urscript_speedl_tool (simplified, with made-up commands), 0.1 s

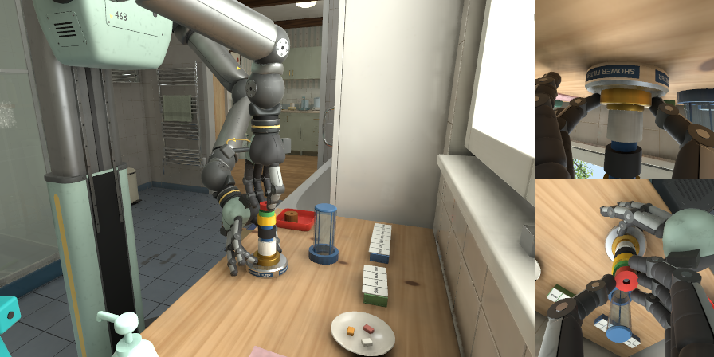R -3 224 661, 1 100 0, -48 0 88, 22, tips 0 -19 145, 23 13 145, 0 21 147, -23 13 145. L -10 350 667, 53 62 -58, 74 0 67, 52, tips 0 37 144, 23 -78 145, 0 -33 146, -23 -78 145. Base. Camera 385, 0 25 97, 100 0 0

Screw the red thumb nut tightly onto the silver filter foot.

right: speedl(in_tool([0.003, -0.003, 0.003, -0.01, -0.02, 2.06]), a=5)
right: rq_move(240)
right: set_thumb([0.000, 0.000, 0.000])
right: set_index([0.000, 0.000, 0.000])
right: set_middle([0.000, 0.000, 0.000])
right: set_ring([0.000, 0.000, 0.000])
left: speedl(in_tool([0.000, 0.000, 0.000, 0.00, 0.00, 0.00]), a=5)
left: rq_move(179)
left: set_thumb([0.000, 0.000, 0.000])
left: set_index([0.000, 0.000, 0.000])
left: set_middle([0.000, 0.000, 0.000])
left: set_ring([0.000, 0.000, 0.000])
set_base([0.000, 0.000, 0.00])
